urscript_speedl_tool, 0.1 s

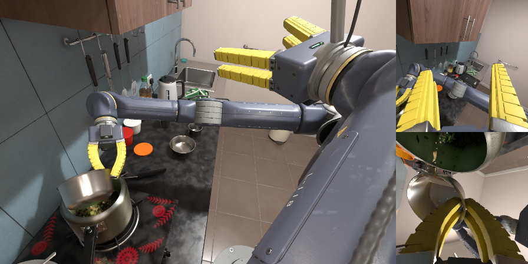R -200 443 313, 28 45 -85, 92 12 37, 1. L 108 79 354, -37 7 93, 86 -35 37, 110. Camera 782, 6 63 78, 100 -10 0

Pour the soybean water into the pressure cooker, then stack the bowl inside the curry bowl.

speedl(in_tool([-0.002, 0.001, 0.018, 0.00, 0.35, -0.10]), a=5) # right
rq_move(254) # right
speedl(in_tool([0.000, 0.000, 0.000, 0.00, 0.00, 0.00]), a=5) # left
rq_move(0) # left
